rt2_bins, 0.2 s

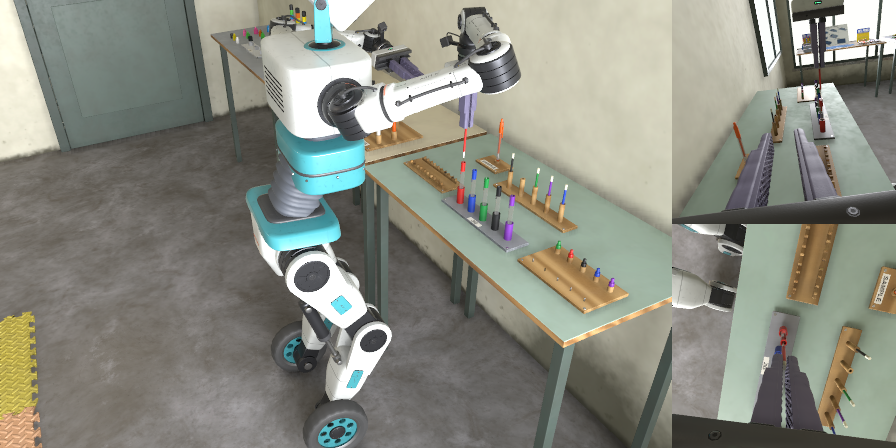R 405 -126 249, 1 0 -100, 99 16 1, 5. L 448 250 242, 20 -95 -24, -98 -21 0, 26. Base. Camera -386 -1405 890, 26 80 -54, 94 -34 -4

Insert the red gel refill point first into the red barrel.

0 128 128 113 128 128 128 243 128 128 128 128 128 128 204 128 128 128
